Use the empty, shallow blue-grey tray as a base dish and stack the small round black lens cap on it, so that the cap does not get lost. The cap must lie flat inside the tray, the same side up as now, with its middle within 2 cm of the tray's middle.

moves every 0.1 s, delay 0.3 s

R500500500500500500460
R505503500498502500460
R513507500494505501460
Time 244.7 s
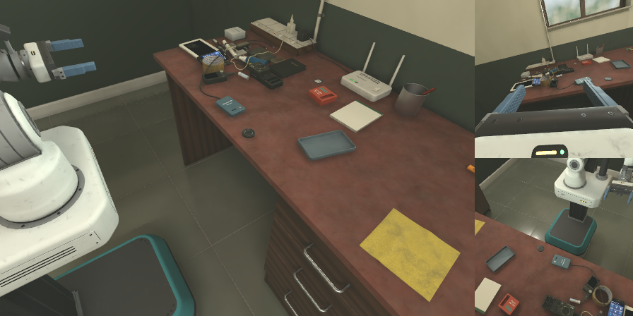C546 R401583424583506556555514417110e365489375

R521512500491509503460
R528515500488512504464
R531517499487513505500
R532518498487513506500
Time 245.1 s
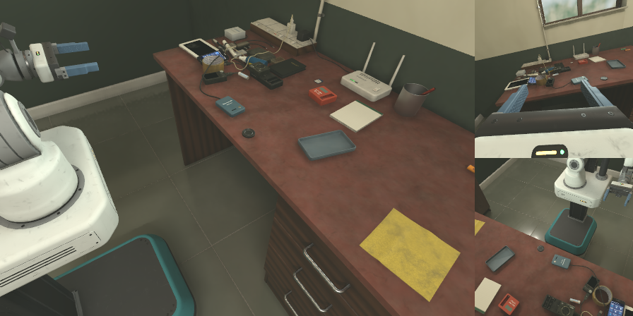C546 R404585424585510551550510414095e367490376

R532518497487513508500
R533517497487512509500
R534517496488512510500
R534517496489512511500
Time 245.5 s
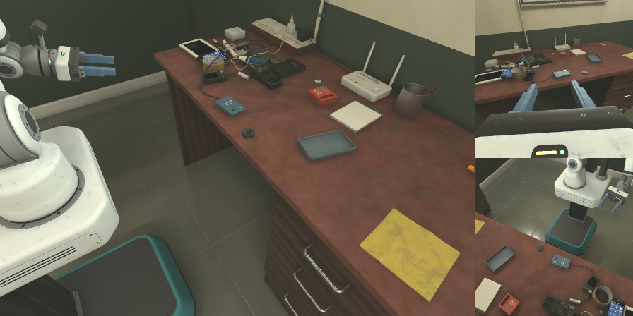C546 R418593423592524531533496406064e374490380

R534517496490512512500
R535516496491511513500
R536516495493511514500
R538515495494510515500
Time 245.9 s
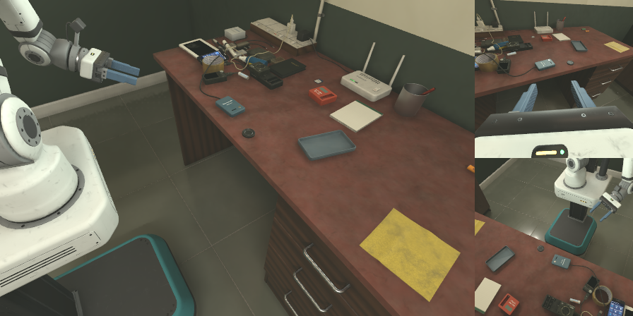C546 R432600422591542508517483403064e385489384

R541514496495509516500
R543514496497509517500
R547513495499508518500
R550512494502506518500
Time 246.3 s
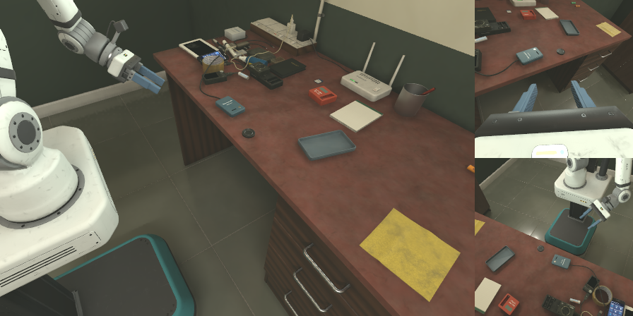C546 R448607420580559489506474404064e398489385

R552510494504504516500
R552508494506502515500
R553508493507500513500
R554507491509499511500
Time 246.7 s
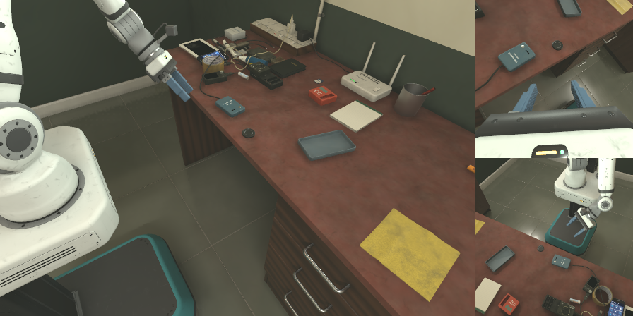C546 R468613417560578481502475403064e414488383

R554508491510496509500
R553509491510493507500
R545511491509492505500
R533511494508492503500
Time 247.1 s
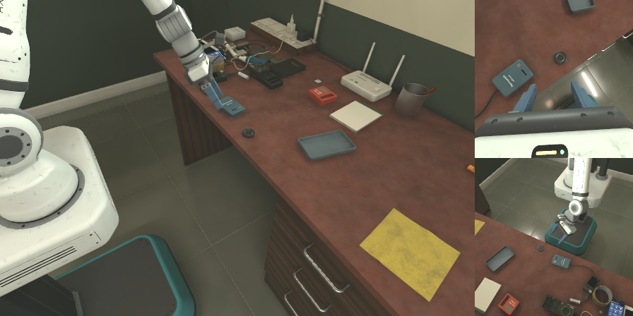C546 R490616414544589490506486401064e430489377

R519508497505494501500
hold
R501500500
hold
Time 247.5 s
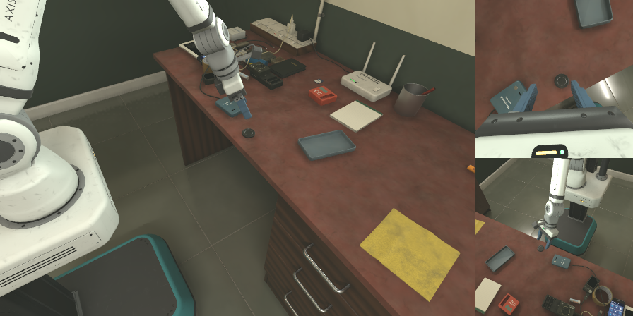C546 R506621411537593504516498401064e443492371

hold
R500507497
R500517493500499500500
R501526490
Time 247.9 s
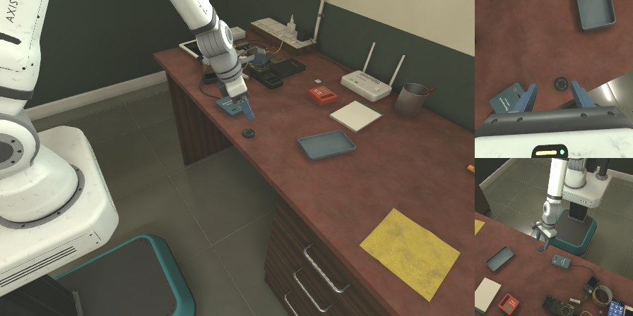C546 R508622410537593507518500402064e444493371

R502530490
R503528493
R503522497
R502515499
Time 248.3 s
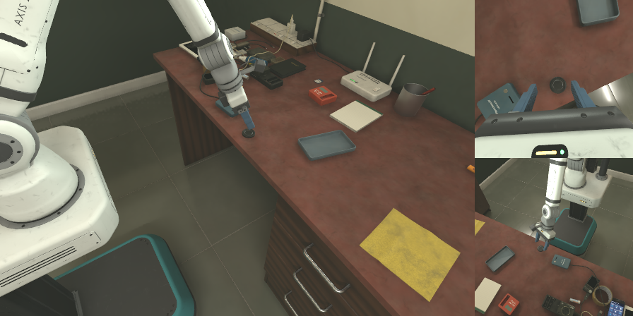C546 R508629407537593507519500402064e448496372

R501509499
hold
hold
R500500500
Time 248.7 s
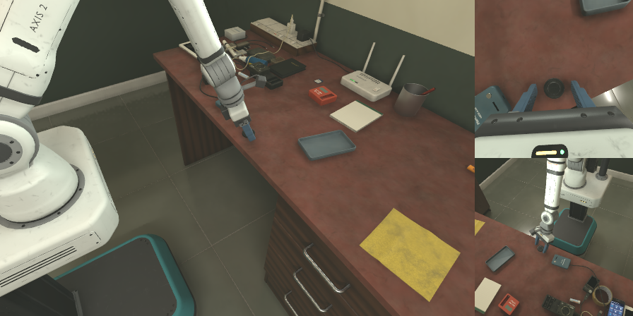C546 R509638406537593507519500402064e453501375

hold
R500500500500500500460
R500500500500500500460
R500500500500500500460
R500500500500500500460
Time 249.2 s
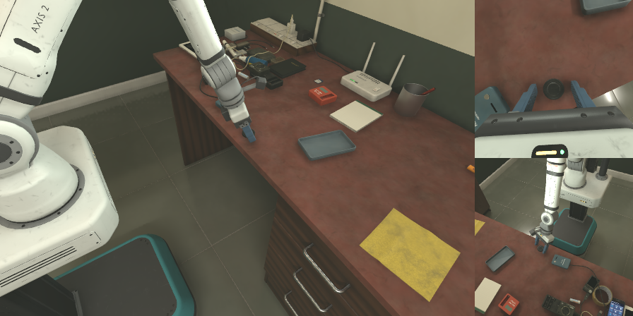C546 R510639406537592507519500402064e454502376

R500499500500500500460
R500499500500500500490
R500499500500500500490
R502495499500501500490
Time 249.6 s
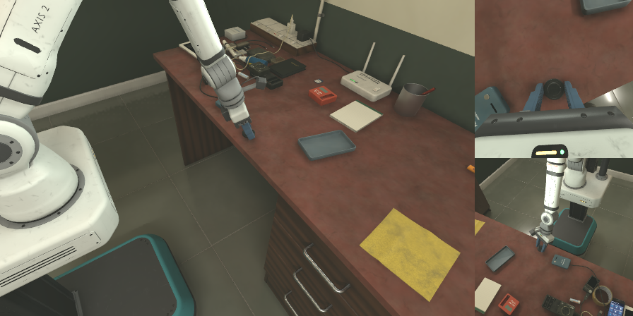C546 R510639406537592507519500402039e454502376

R506487498
R517480495500501499500
R532477492500502499500
R543481489
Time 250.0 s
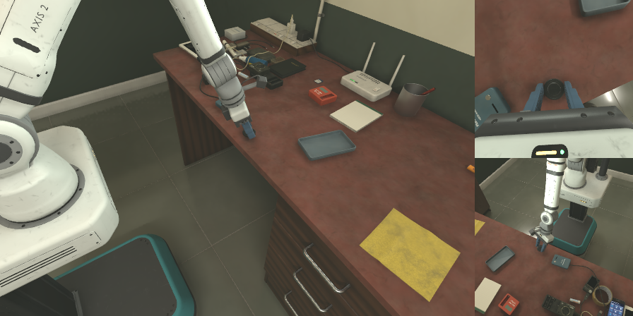C546 R510637406537593507518500402039e454502375

R547486488500502500500
R549490487
R549493487500501500500
R549497487500502499500
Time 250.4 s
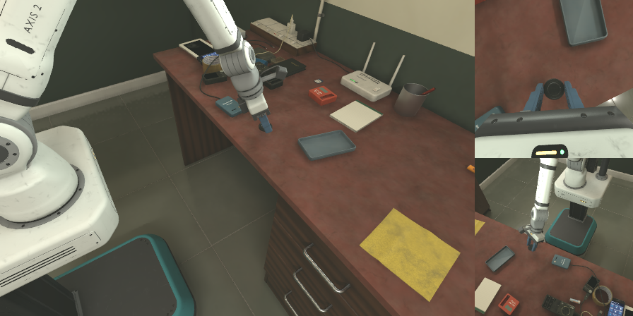C546 R524629402538592506516500401039e455500370

R549499487
R549501487500501499500
R549504487500502500500
R541506489
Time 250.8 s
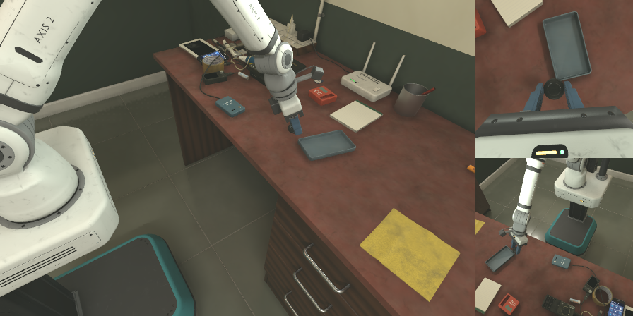C546 R544627397538592505513500401039e464505366

R530507492500502499500
R517505495
hold
hold
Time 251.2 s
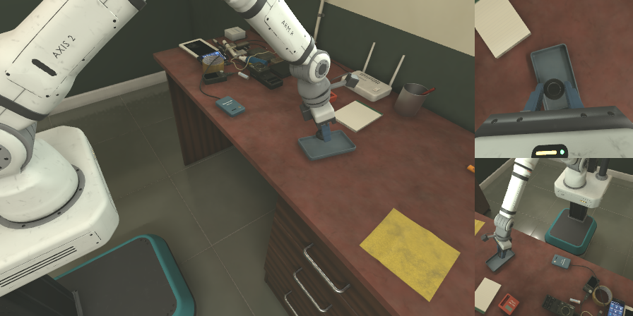C546 R562629392537593504511500401039e474514363

hold
hold
hold
R500504501
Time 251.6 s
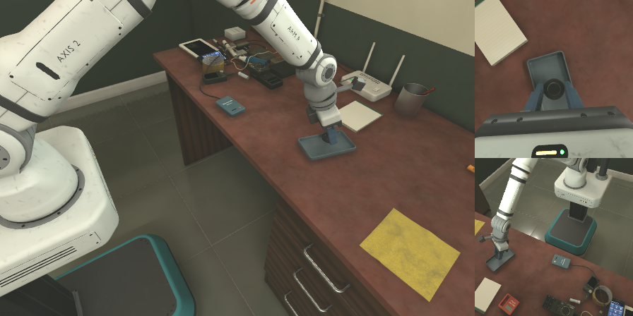C546 R566630391539592504510500401039e476517363

R500509501500500501500
R500513501
R500514501
R499512501
R499509501
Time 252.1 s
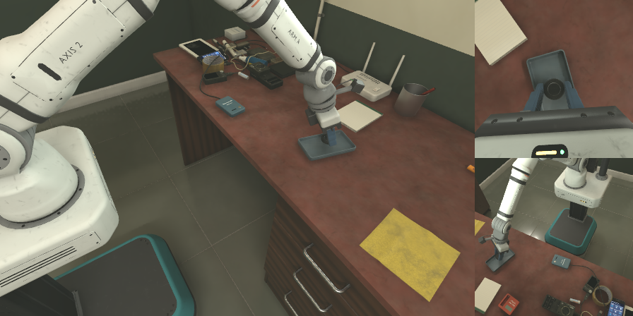C546 R566632392538593504510500401039e477519363

R500505500
R500503499
hold
hold
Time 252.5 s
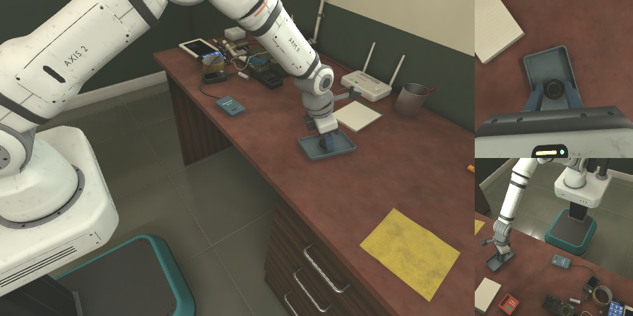C546 R566637392538593504510500401039e479522364

hold
R500500500500500500510
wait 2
R500499500
hold
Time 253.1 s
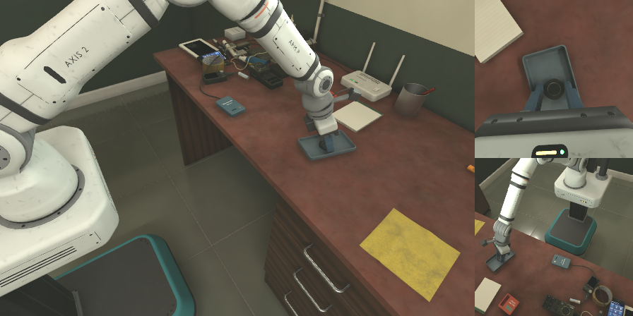C546 R566638392538593504510500401039e479522364

hold
R500496500
R499490500
R497479500
R493468499
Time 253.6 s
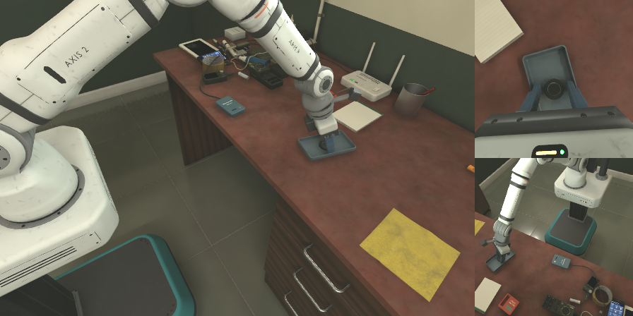C546 R566638392538593504510500401049e479522364

R489461499
R485461498
R485467498
R487475498
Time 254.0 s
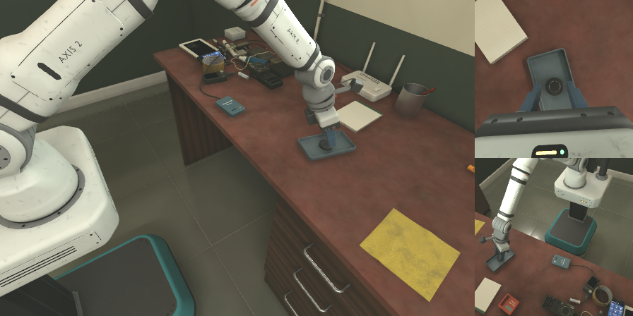C546 R565630392538592504510500401049e476517363

R492484499
hold
hold
R500500500
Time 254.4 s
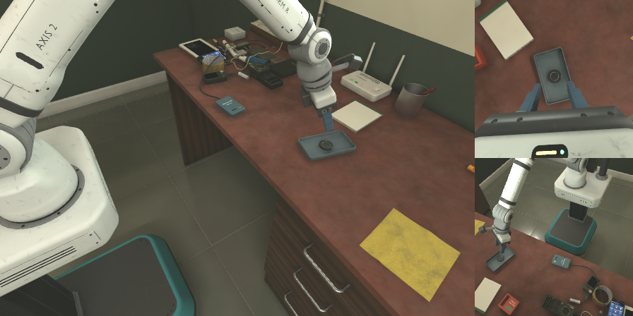C546 R559616391538592504510500401049e468506360

hold
hold
hold
hold
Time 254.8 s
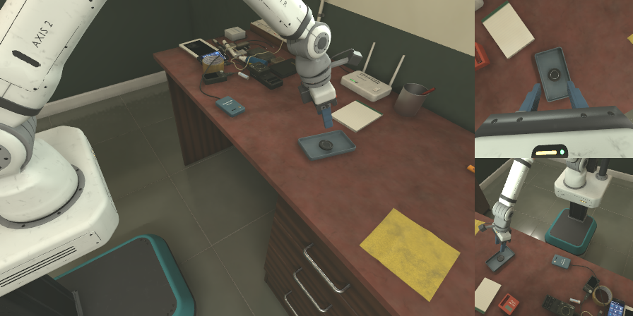C546 R558614391538593504510500401049e467505360

hold
hold
hold
hold
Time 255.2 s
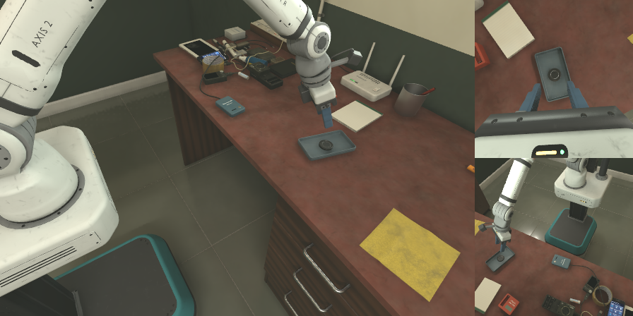C546 R558614391538593504510500401049e467505360

hold
hold
hold
hold
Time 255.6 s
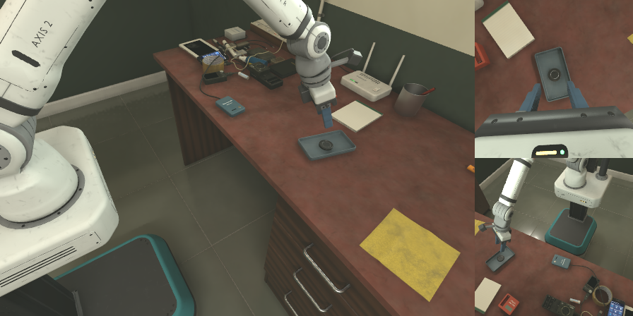C546 R558614391538593504510500401049e467505360

done
